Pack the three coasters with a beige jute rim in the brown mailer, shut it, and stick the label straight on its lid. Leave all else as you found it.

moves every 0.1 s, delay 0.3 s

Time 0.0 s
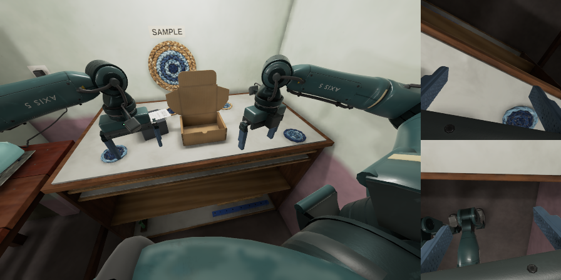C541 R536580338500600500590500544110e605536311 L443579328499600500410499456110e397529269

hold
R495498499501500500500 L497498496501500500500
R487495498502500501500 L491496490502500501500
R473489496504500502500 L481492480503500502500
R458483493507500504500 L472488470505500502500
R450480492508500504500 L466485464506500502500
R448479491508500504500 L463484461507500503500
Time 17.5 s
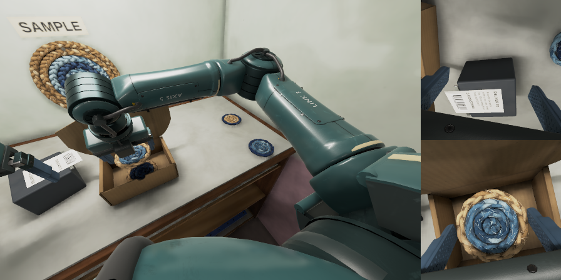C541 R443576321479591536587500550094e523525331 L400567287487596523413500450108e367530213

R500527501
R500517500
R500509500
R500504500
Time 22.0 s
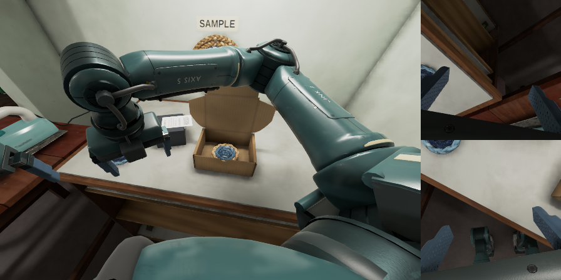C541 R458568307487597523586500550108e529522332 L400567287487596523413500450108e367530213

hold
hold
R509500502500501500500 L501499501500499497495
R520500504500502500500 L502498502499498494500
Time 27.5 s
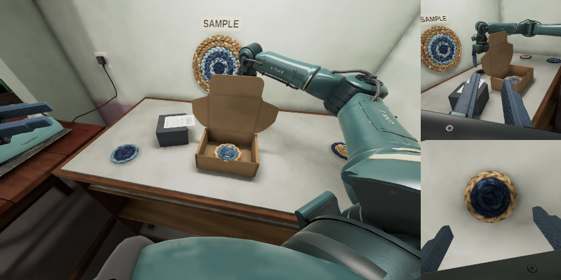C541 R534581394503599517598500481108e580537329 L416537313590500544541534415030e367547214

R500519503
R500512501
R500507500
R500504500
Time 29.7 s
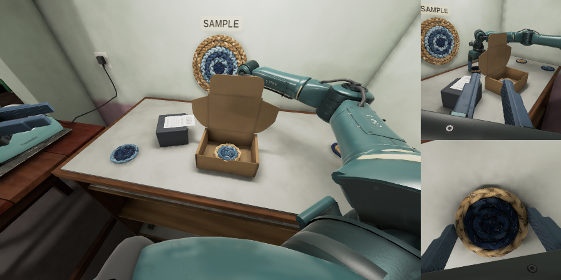C541 R535592399503598518598501481095e578542330 L416537313590500544543515411030e367546214

R547477483 L500500500457500479500
R550482482 L500500500457500479500
R551488481499500499500 L500500500457500479500
R551492479 L500500500456499479500
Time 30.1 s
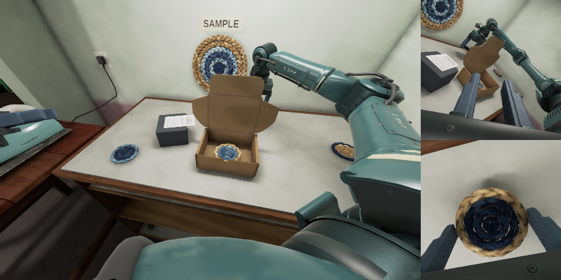C541 R545580396503598518598501481095e586538326 L416537313590500543539457418030e367543214

R543496470 L500500500457500479500
R533496459 L500500500456500478500
R517496450499500500500 L500500500456500478500e501488500
R505495446498501500500e524502465 L500500500456500479500
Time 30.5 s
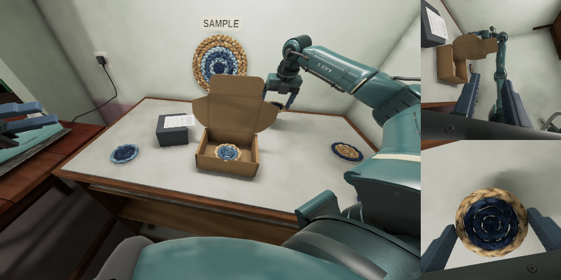C541 R569574386503598517598500481095e601537315 L416537313590500544515406469030e367539214

R495495445e519501469 L500500500457500479500
R490494444498500500500 L500500500457499479500
R488495444 L500501500457499479500
R486495445497500501500 L500499500458500479500
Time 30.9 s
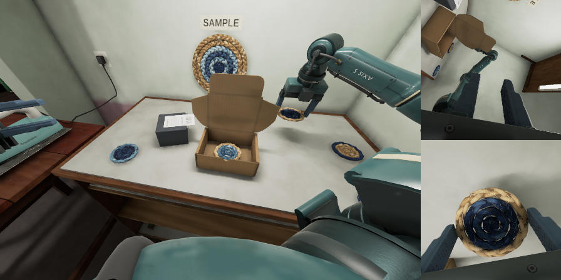C541 R575572365503599516598500481095e613539300 L416536313590500543485406531030e367535214

R480496447 L500500500465500483500
R471497453498500500500 L500500500475500487500
R460499468 L500501500487500493500
R450502484 L500501500495500498500
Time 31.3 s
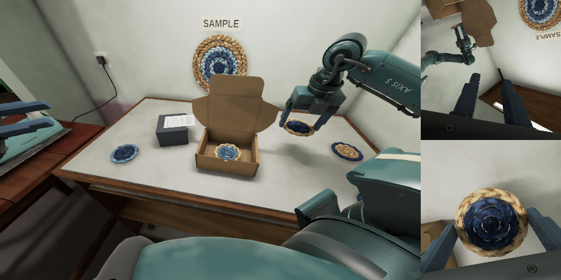C541 R569570342503599515598500481095e619540288 L416536313590500543463449577030e367532214

R444505498500500500500
R443506507e466491553
R444506510501500500500e462489551
R444505511e459490547
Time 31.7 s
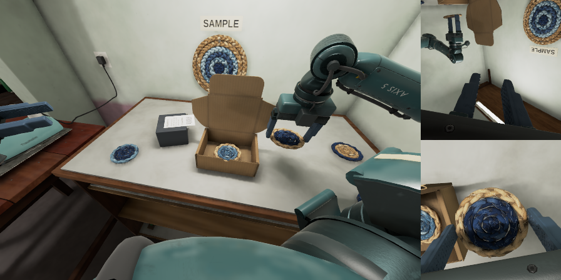C541 R552570331504599514598499481095e617539293 L416537313590500544459466585030e367531214

R445506511502500501500e454493542
R449506511
R460504508501500500500 L500499500
R473503505
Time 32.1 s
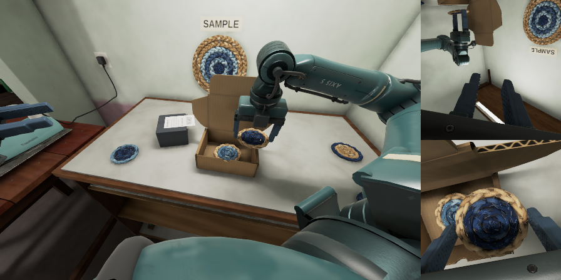C541 R528573335504599515598499481095e601535315 L416537313590500544459466585030e368531214

R486501503
hold
hold
hold
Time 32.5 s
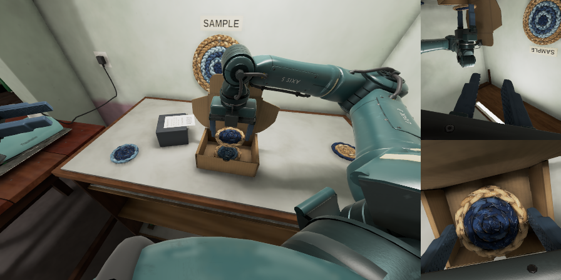C541 R513574338504599516598499480095e585533326 L416537313590500544459466585030e368531214

hold
R501506500
R501514500501500501500
R502525499
R502532499
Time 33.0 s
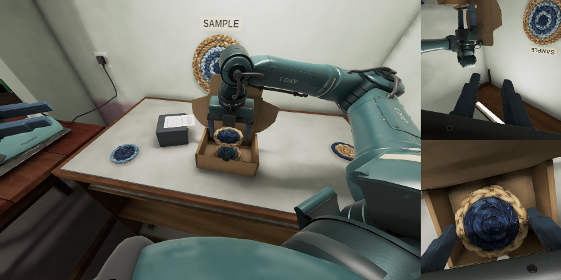C541 R513574339504599516598499481095e584533327 L416537313590500544459466585030e368531214

R501531499
R500523500
R500515500
R500509500
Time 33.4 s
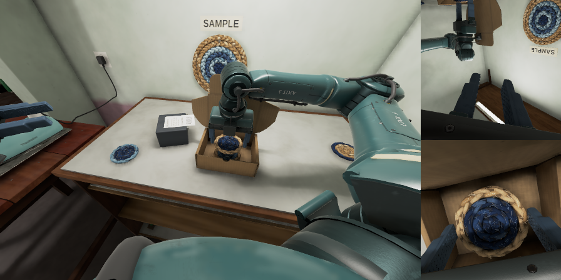C541 R514583338503598517598500481095e586537326 L416537313590500544459466585030e367531214

hold
R500501500500500500513
hold
hold
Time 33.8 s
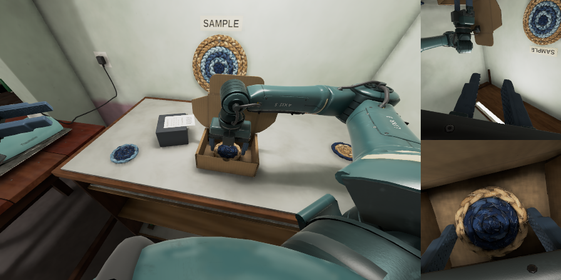C541 R514590338503598517598500481095e586540326 L416537313590500544459466585030e368531214

hold
R500498500
R500491500
R500481499
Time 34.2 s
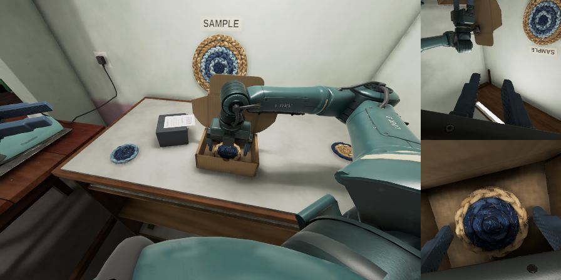C541 R514591338503598517598500481108e586540326 L416537313590500544459466585030e368531214

R500466496
R501455492501500500500e498480500
R504455481502500499500e500478499
R507462471504500499500
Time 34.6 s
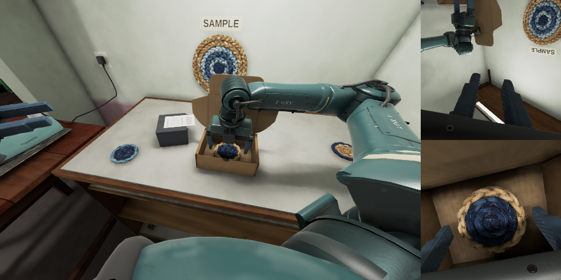C541 R514587338503598517598500481108e586539326 L416537313590500544459466585030e368531214

R507474472504500499500
R505484480
R502493490
hold
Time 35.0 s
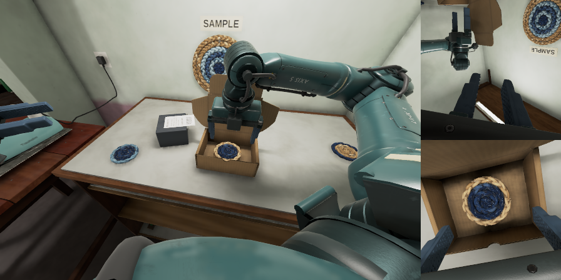C541 R515570331503598520598501481108e586531326 L416537313590500544459466585030e368531214

R500500499500500500500
R500501500
B500500499
B499501493
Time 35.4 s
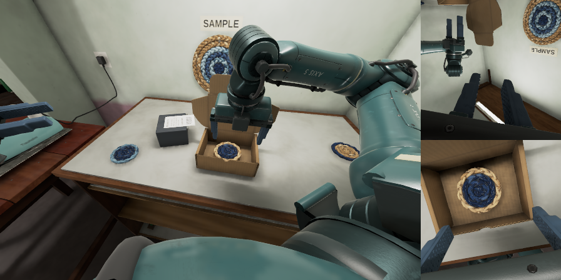C541 R516565325504597522598501481108e586529325 L416537313590500544459466585030e368531214

B497503482
B494506468
B492509455
B490511444
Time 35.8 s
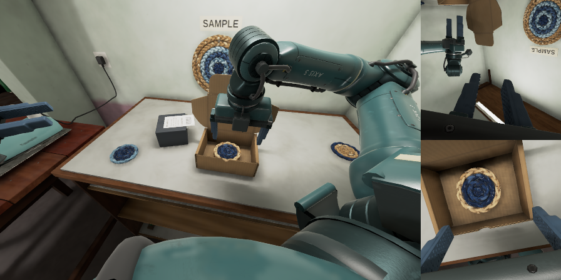C541 R516566325504597522598501481108e586529325 L416537313590500544459466585030e368531214

B488512435
B487513429
B487515424
B487516421
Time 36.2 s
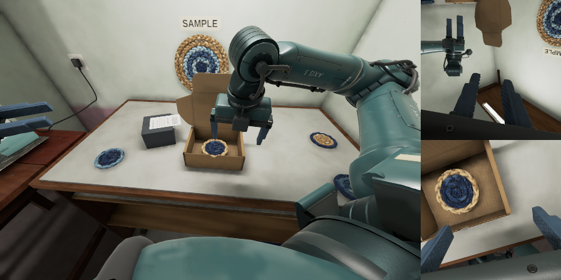C541 R516566325504597522598501480108e588529323 L416537313590500544459466585030e367531216

B487515421
B487514423
B487513429
B489512438
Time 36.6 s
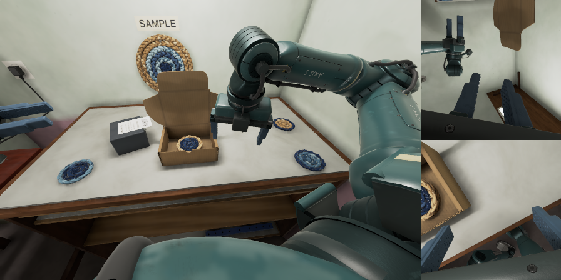C541 R516566325504597522598501481108e586529325 L416537313590500544459466585030e368531214

B491510447
B493508458
B495505471
B497503483
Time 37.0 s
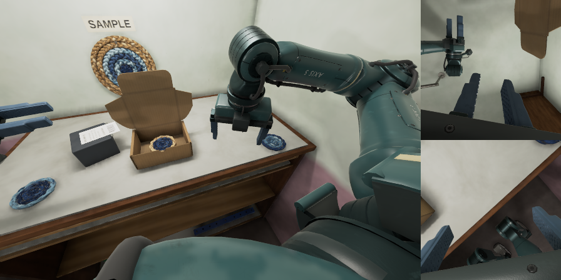C541 R516566325504597522598501481108e588529323 L416537313590500543459466585030e367531216

hold
hold
hold
hold
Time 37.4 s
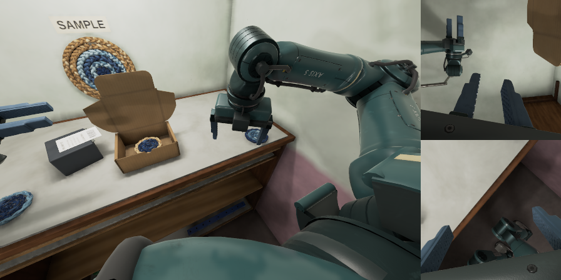C541 R516566325504597523598501481108e586529325 L416537313590500544459466585030e367531215

hold
R494498504499502501495 L496500508498500499500
R487496508497505502500 L491500517495500498500
R476493515494508504495 L485500531491500495500
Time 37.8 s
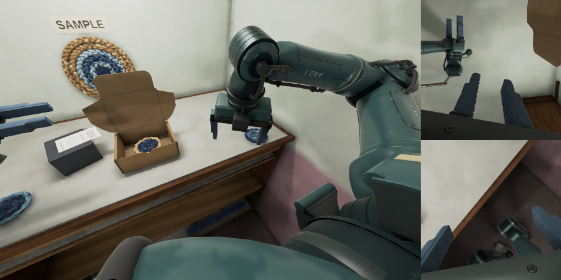C541 R516566325504597522598501481108e586529325 L416537313590500544459466585030e368531214

R467490520492511506500 L479500542488500494500
R462489524491513507495 L476500548486500493500
R460488525491514507500 L478500550486500493500
R460488524491514507495 L491500548488499493500
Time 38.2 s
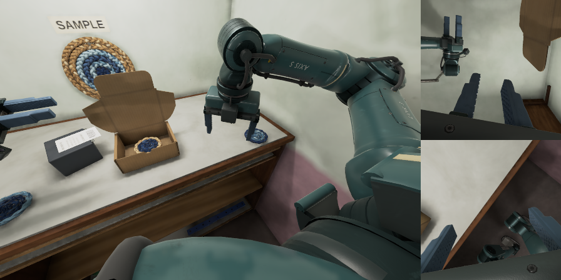C541 R509563330502599516596503472099e581528328 L411536322590500544458475587030e368530221

R460487524492514507500 L506500543490499495500
R460487525491514508495 L516499531
R461487525491514508500e469494505 L517499517e510497514
R465488526491514507495 L510499506
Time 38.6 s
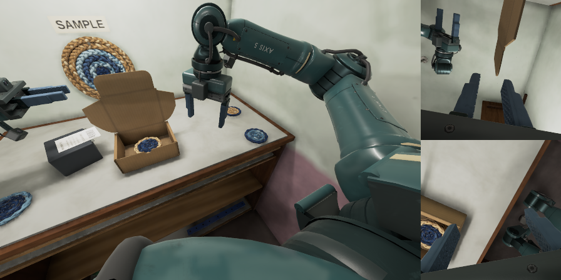C541 R493559340494600503588507453089e569527333 L405537342590500543457496590030e376531244

R470489527492514507500
R476491529492514508495
R481492530491515508500
R485493530491514507495
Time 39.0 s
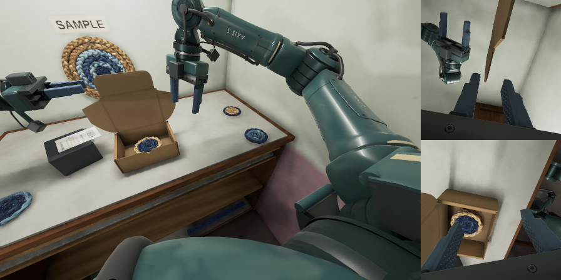C541 R478553351484598492576507435079e555525335 L411536349590500544456499590030e381531253

R488493531491514507500
R490494531492514507495
R491494530492513507500
R493496523494510505495
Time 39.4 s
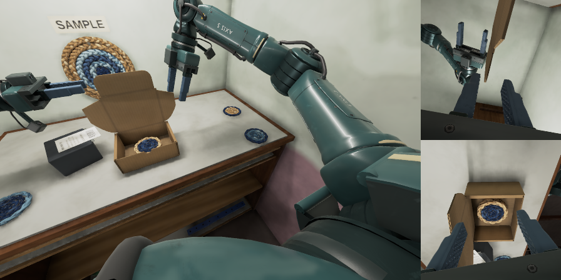C541 R470550363471594484560505420069e546525335 L410536348590500544456499590030e381531252

R495497515496507503500
R498498508499504502495
R499499503500501501500
R501500501500500500495
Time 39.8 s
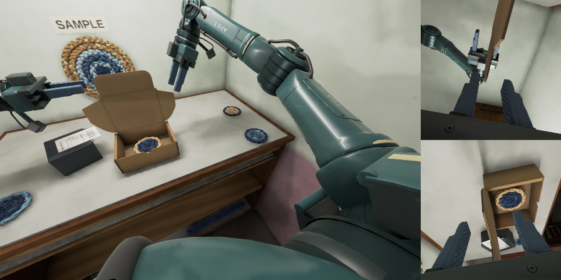C541 R467548373461590480547500412059e538525335 L410536348590500544456499590030e381531252

hold
R500500500501500500495
hold
R500500500500500500495
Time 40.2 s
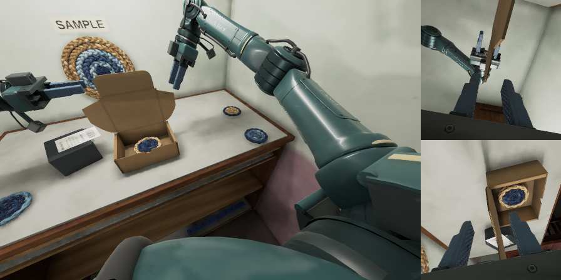C541 R466548376459589480544500410049e536524334 L410536348590500544456499590030e381531252

hold
R500500499500500500495
hold
R500500500500500500496
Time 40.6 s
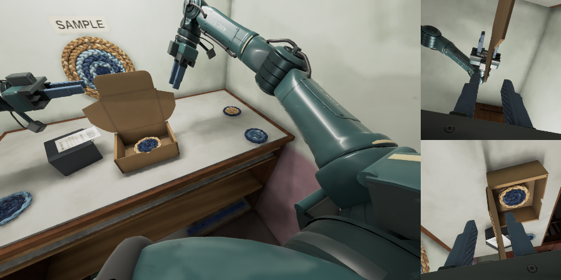C541 R466548376459589480544500410039e536524334 L410536348590500544456499590030e381531252

hold
hold
R497505500500500500497 L505500501499500499497
R494511499 L509500502499501499500
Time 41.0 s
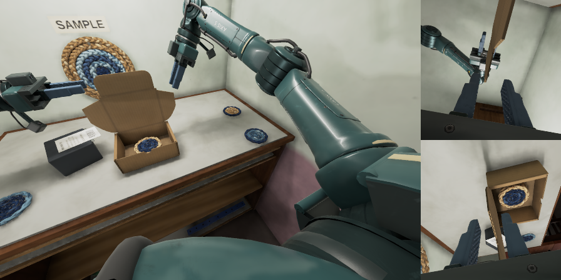C541 R466548375459589480544500410030e536524334 L410536348590500544456499590030e381531252

R491519498500499500497 L515500505499501500497
R489522497 L517500507
R490519496500500500497 L515499506500500500497
R494512497 L510500504
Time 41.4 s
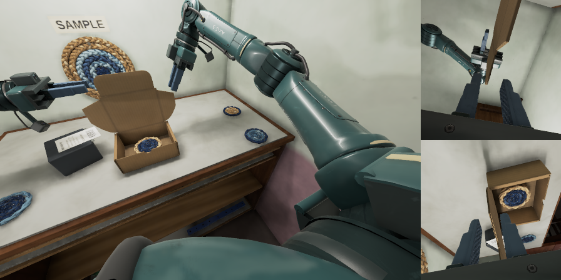C541 R465551375459589480544500410024e536526335 L413536349590500543457501590024e381531252

R498506499500500500497 L505500502500500500497
hold
hold
R500499500500500500497 L500500500500500500497
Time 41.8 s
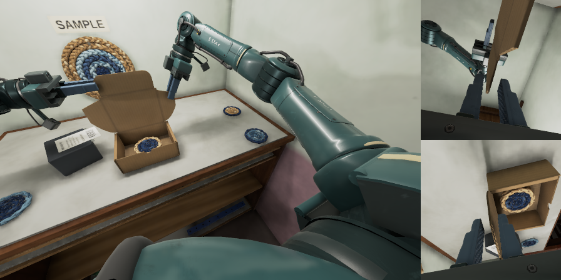C541 R461558374459589480544500410018e536529335 L419536351590500543457501590018e382530254

hold
R500500500500500500497 L500500500500500500497
hold
R500500500500500500497 L500500500500500500497
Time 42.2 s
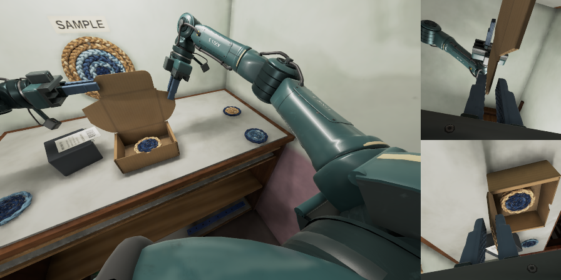C541 R461558374459589480544500410015e535530335 L419536351590500543457501590015e382530254

hold
R500500500500500500497 L500500500500500500497
hold
L500500499501500500500
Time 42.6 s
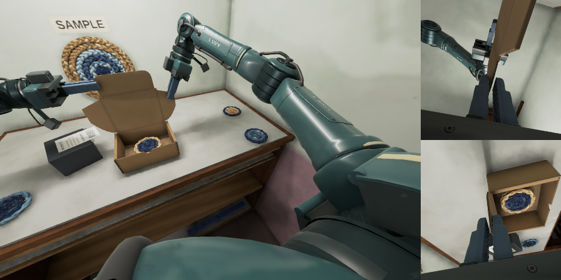C541 R461558374459589480544500410007e535530335 L419536351590500543457501590008e382530254

L500500499503500501500
L500500498506500502500
L501500497510500505500
L502501495514500507500
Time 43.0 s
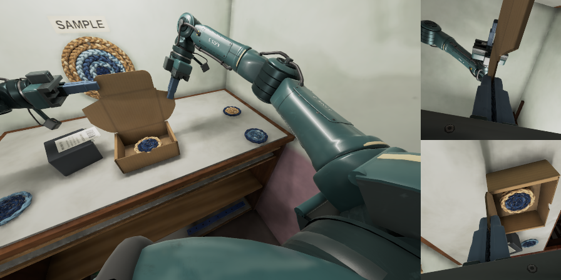C541 R461558374459589480544500410002e535530335 L419536351590500543457500590002e382530254

R500500500 L502501495517501508500
L502502495517501508500
L502502495517500508500
L502503495517500508500e496500494
